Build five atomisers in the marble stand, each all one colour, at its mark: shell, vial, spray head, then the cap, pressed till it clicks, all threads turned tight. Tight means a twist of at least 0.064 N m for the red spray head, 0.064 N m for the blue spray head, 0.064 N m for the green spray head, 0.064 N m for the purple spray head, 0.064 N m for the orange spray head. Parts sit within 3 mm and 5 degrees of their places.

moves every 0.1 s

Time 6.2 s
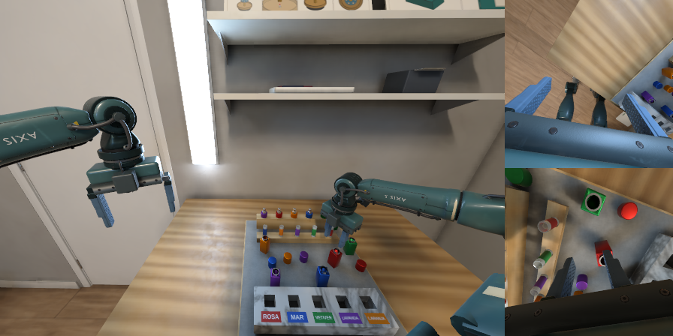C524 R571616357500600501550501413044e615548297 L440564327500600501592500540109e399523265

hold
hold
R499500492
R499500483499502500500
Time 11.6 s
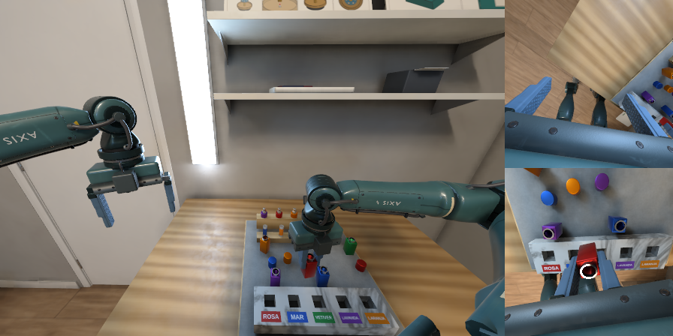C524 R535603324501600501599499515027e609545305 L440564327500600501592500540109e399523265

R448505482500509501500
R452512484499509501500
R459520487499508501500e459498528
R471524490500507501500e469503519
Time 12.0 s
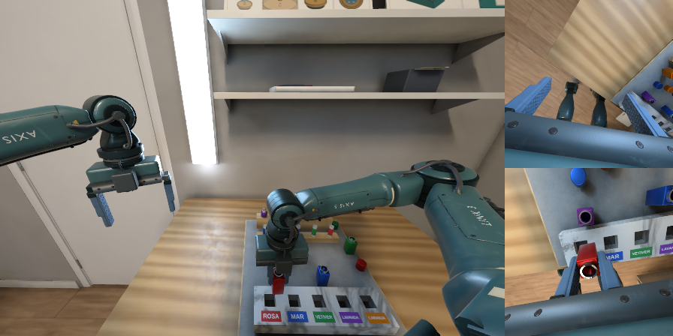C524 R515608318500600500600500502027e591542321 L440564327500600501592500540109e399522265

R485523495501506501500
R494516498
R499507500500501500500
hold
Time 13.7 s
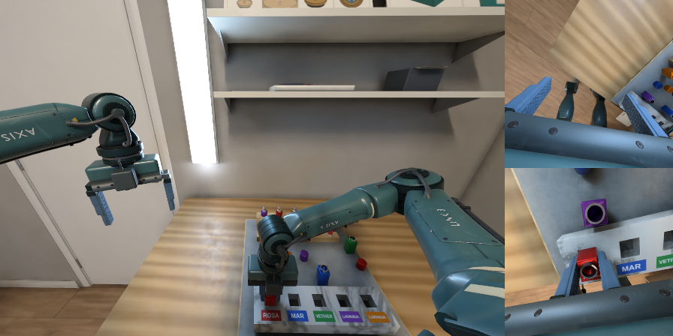C524 R512622317500600501600500498027e584548324 L440563327500600501592500540109e399522265

hold
hold
R500500500500500500517
hold
hold
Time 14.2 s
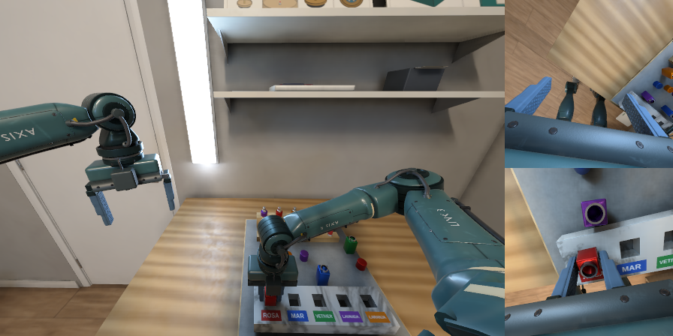C524 R512622317500600501600500498038e584548324 L440563327500600501592500540109e399522265

hold
R500498500
R500489500
R501478501
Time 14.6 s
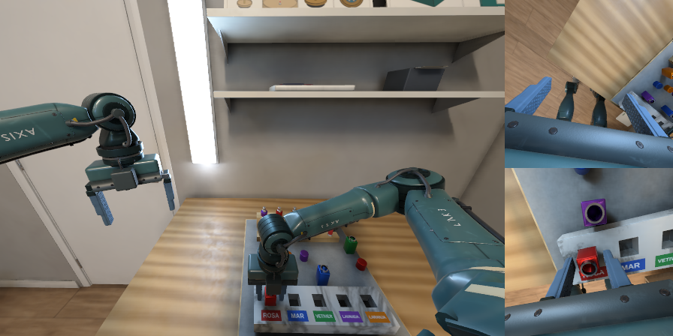C524 R512621317500600501600500498044e585547324 L440563327500600501592500540109e399522265

R506469503500501500500
R514466505
R527477511500501500500
R538492516500502500500
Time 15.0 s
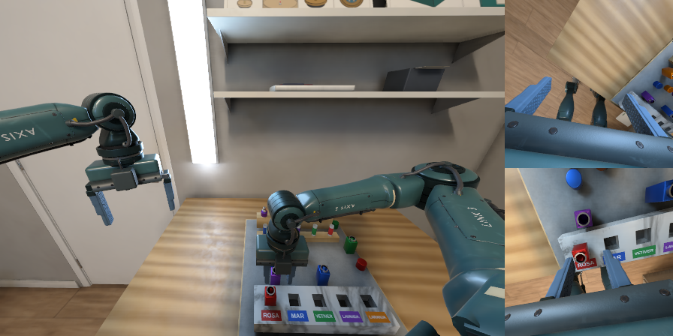C524 R519608320500600502600500496044e594543319 L440563327500600501592500540109e399522265

R544499518499502500500
R544501518499502499500
R543501518500502499500
R543502518500502500500
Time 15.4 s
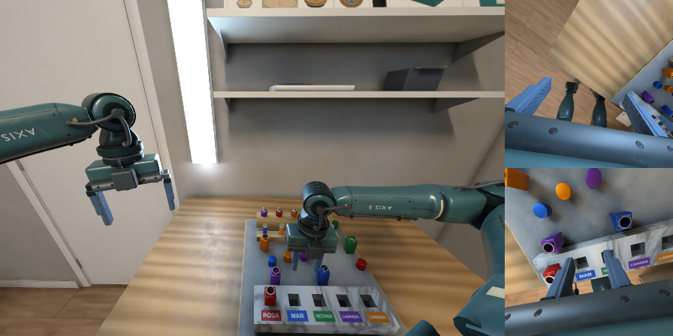C524 R539607328500600501600500493044e610546305 L440563327500600501592500540109e399522265

R540507516500502500500
R533512514
R521515509500501500500
R511515504
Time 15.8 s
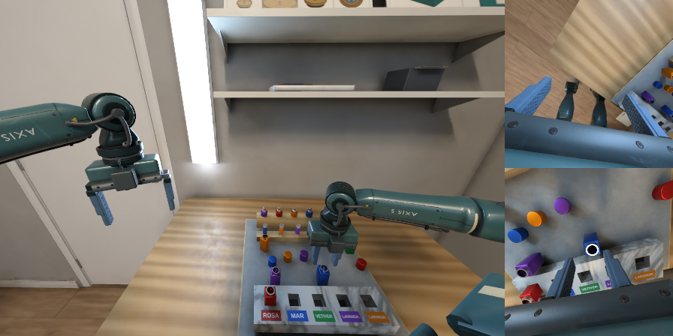C524 R553612333499600500600501491044e617549294 L440563327500600501592500540109e399522265

R504510502
hold
hold
hold
hold
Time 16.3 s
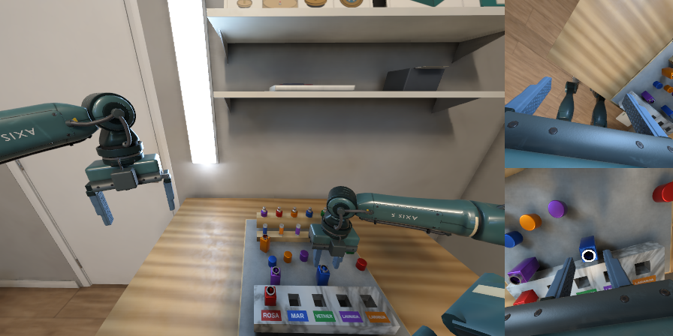C524 R554615334499600500600501491044e617549294 L440563327500600501592500540109e399522265

R500505500500501500500
R500512500500502500500
R500518500
R500522500500501500500
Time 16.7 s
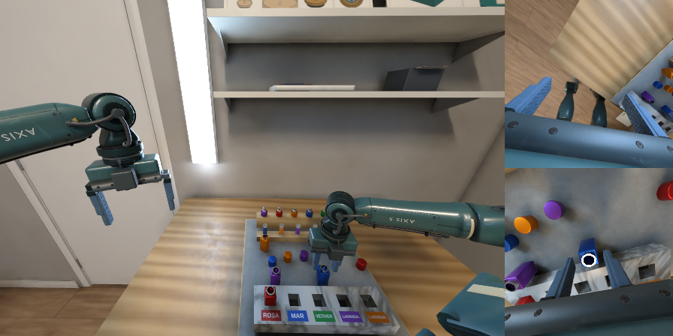C524 R554620334499600500599501489044e617549295 L440563327500600501592500540109e399522265

R500518500
R500511500
R500505500
hold
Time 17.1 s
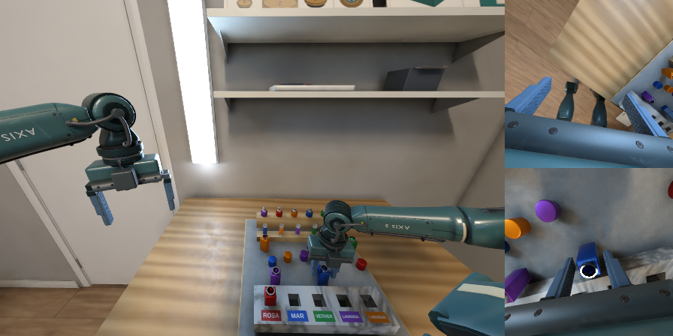C524 R554625334500600500599500488044e616550296 L440563327500600501592500540109e399522265

hold
R500500500500500500477
hold
hold
hold
